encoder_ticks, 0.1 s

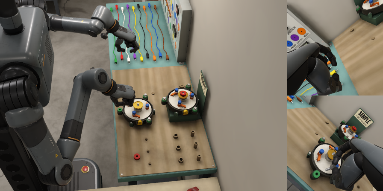R joints 11 27 -60 133 -8 -93 56, 392 -8 96, 0 0 -100, 98 18 0, 0, tips 16 34 108, 24 53 109, 6 45 63, -14 43 56. L joints -21 49 -4 142 24 -73 36, 425 300 116, 0 0 -100, -100 -1 0, 9, tips 17 -28 108, 25 -64 109, 6 -44 75, -13 -40 66. Torso joints 725. Base. Camera 367 -922 1148, 7 67 -74, 99 -10 1
2175,2352,1368,3562,1954,985,2686,0,16,34,108,24,53,109,6,45,63,-14,43,56,1811,2604,1999,3665,2326,1217,2454,9,17,-28,108,25,-64,109,6,-44,75,-13,-40,66,725,0,0,2048

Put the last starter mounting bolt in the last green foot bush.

2169,2344,1320,3547,1919,990,2717,0,20,49,100,24,39,99,6,45,63,-13,42,57,1812,2604,1998,3665,2325,1216,2455,9,17,-28,108,26,-64,109,6,-44,75,-13,-40,66,725,0,0,2048
